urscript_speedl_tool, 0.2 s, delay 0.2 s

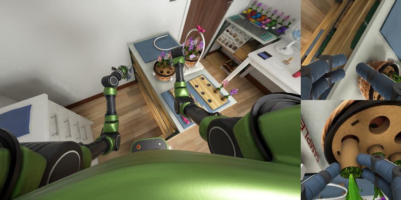R 200 645 686, -19 89 41, -90 0 -43, 24, tips 0 -22 146, 12 16 146, -12 21 147. L -163 611 538, 19 79 58, 43 -60 67, 13, tips 0 16 145, 12 -14 146, -12 -15 146. Base. Camera 804, 0 89 45, 100 0 0

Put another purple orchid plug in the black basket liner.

speedl(in_tool([0.032, 0.001, 0.072, 0.00, 0.00, 0.00]), a=5) # right
rq_move(238) # right
set_thumb([0.000, 0.000, 0.000]) # right
set_index([0.000, 0.000, 0.000]) # right
set_middle([0.000, 0.000, 0.000]) # right
speedl(in_tool([0.000, 0.000, 0.000, 0.00, 0.00, 0.00]), a=5) # left
rq_move(226) # left
set_thumb([0.000, 0.000, 0.000]) # left
set_index([0.000, 0.000, 0.000]) # left
set_middle([0.000, 0.000, 0.000]) # left
set_base([0.000, 0.000, 0.00])
